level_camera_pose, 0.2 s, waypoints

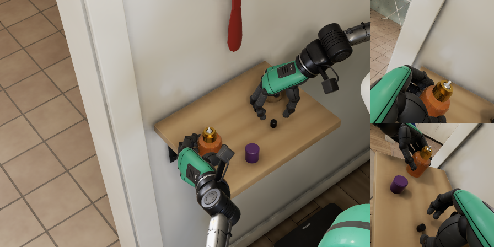R 142 1040 955, -6 100 -1, -100 -6 2, 37, tips 15 21 125, 24 73 125, 6 72 125, -10 40 66, -21 39 60. L -10 1044 872, 37 41 83, 91 3 -42, 44, tips 15 -13 124, 21 -71 125, 4 -73 125, -12 -73 121, -27 -82 109. Camera 1083, -4 74 67, 100 6 0
R535760489494600499400494502037t500500500i500500500m500500500r500500500l500500500 L498761468537541583591503458044t500500500i500500500m500500500r500500500l500500500

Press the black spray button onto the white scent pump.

Rt499500500m499501500l501500500 L498761468538540583591502458029t501470494i499516496m500510497r500505499l497500500
